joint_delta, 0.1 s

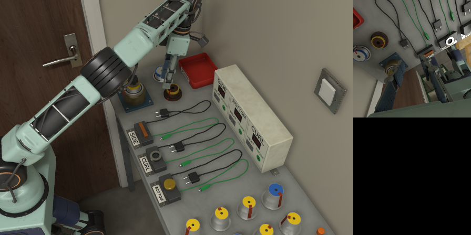R joints -10 52 53 58 -31 99 -126, 480 318 193, -24 -9 -97, -2 -100 9, 42. Torso joints 329. Camera 386 -609 1083, 9 64 -76, 99 -14 0

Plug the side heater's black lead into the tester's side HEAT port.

R500587501444513496423500
